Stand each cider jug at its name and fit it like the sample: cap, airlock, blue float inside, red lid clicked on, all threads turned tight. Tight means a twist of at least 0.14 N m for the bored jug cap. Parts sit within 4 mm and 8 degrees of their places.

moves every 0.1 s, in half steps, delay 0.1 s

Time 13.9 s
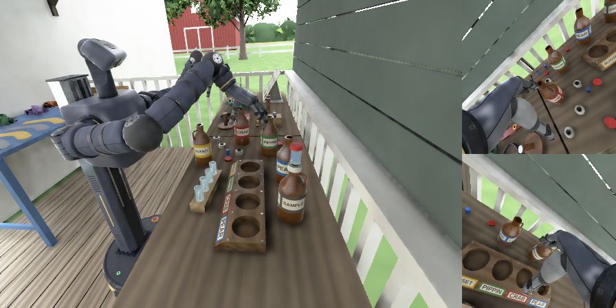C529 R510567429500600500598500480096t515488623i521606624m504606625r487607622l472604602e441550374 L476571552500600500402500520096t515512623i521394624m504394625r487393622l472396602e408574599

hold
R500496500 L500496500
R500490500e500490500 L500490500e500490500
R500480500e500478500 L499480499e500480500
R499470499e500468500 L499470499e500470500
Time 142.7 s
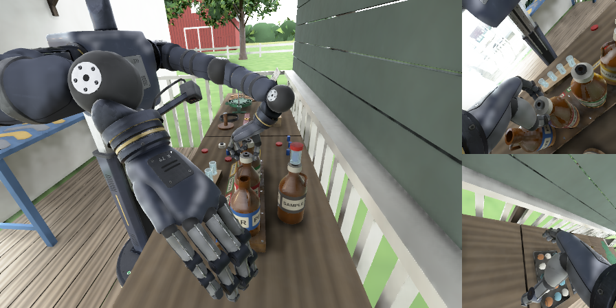C529 R487559297500600500576500435096t515474615i521620615m504620616r487621613l472616593e387512319 L506587404500600499596500472040t517482625i524426625m507427626r490457556l478458551e488527457

Li500496500r500501504l500501503
Lt499502499r500503505l501502506
Lr500501506l500500504
Lt499499500i500499500r500500504l500500502
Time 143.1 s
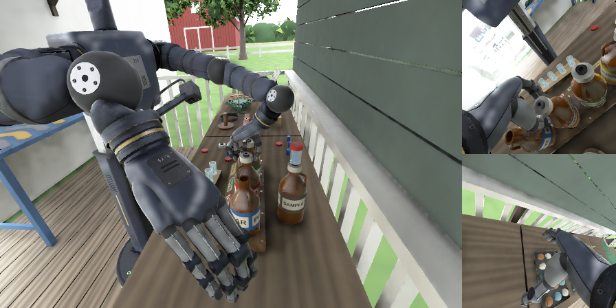C529 R487559297500600500576500435096t515474615i521620615m504620616r487621613l472616593e387512319 L506587404500600500596500472050t515486624i524421625m507421626r490459561l478460555e488527457

L501500501500484500500r500499503l500500502
L500500500500456500500r500500502
L501500501500430500500
L503500503500408500500r500501501l501500501e552514610
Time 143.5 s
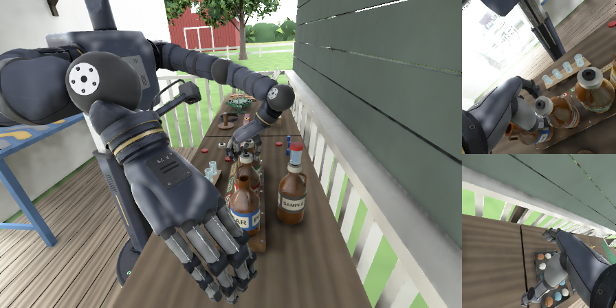C529 R487559297500600500576500435096t515474615i521620615m504620616r487621613l472616593e387512319 L506588403501600500600499494050t515486624i524421625m507421626r490459565l478460558e491528462

L501500504500396500500r500501501l501500501
L498498504500394500500
L499496501497396500500l500501501e525504616
L497498500497400500500
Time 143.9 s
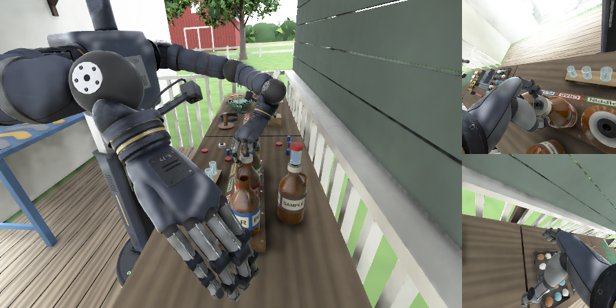C529 R487559297500600500576500435096t515474615i521620615m504620616r487621613l472616593e387512319 L507588404501600501576498565050t515486624i524421625m507421626r490460566l479460559e500532487

L497500500497408500500
L499500501499418499500
L499500501499424501500
L497500500499426501500e497510527
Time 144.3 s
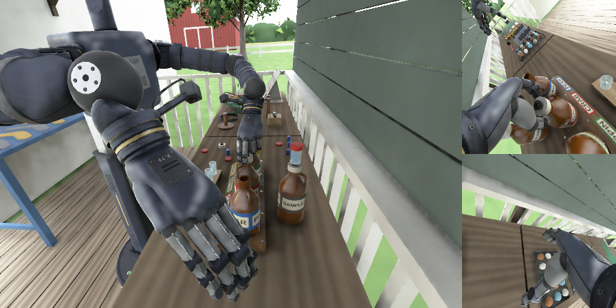C529 R487559297500600500576500435096t515474615i521620615m504620616r487621613l472616593e387512319 L506587404501600501518499598050t515486624i524421625m507421626r490460566l479461559e503528504

L497500500500426500500e488552516
L500500500500424500500e481572503
L501500499500414500500e477576483
L501500499500402500500
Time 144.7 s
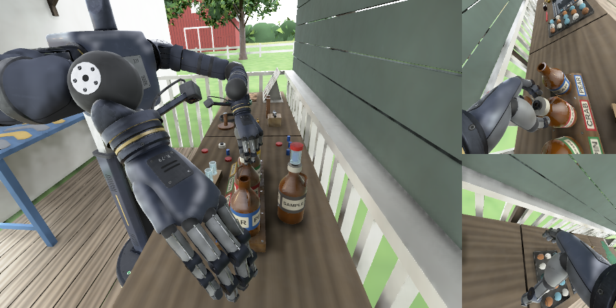C529 R487559297500600500576500435096t515474615i521620615m504620616r487621613l472616593e387512319 L506587404500600501462499593050t515486624i524421625m507421626r490460566l479461559e501536507

L501500499500394497500
L500500497501394499500t500499500i500501500m499501499
L499500499501406499500
L500500500501424499500
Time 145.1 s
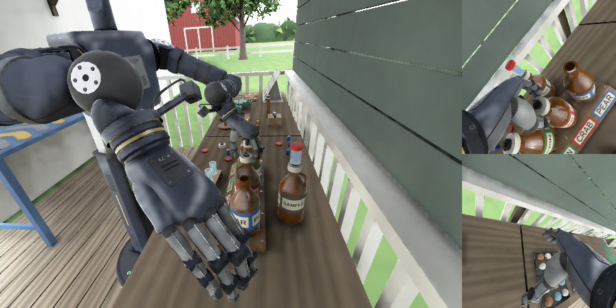C529 R487559297500600500576500435096t515474615i521620615m504620616r487621613l472616593e387511319 L506587404500600500408500540049t515486624i524421625m506422625r490460566l479461559e497547496

L500502500503452500500e488504454
L500500503503480500500
L500500503
hold
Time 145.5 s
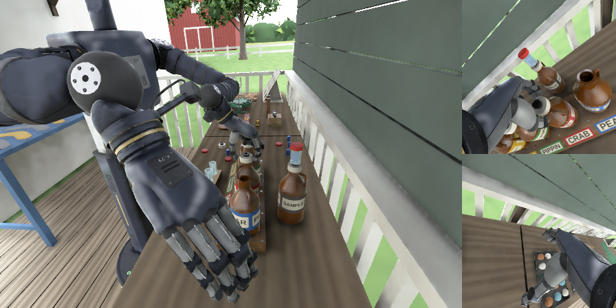C529 R487559297500600500576500435096t515474615i521620615m504620616r487621613l472616593e387511319 L506587404500600500401500511048t515485625i524421625m506422625r490460566l479461559e494549486

hold
L501500501
L504500504500502500500t500498500i500501500m500501500
Lt500490500i500510500m500509500
Lt500488500i500512500m500511500
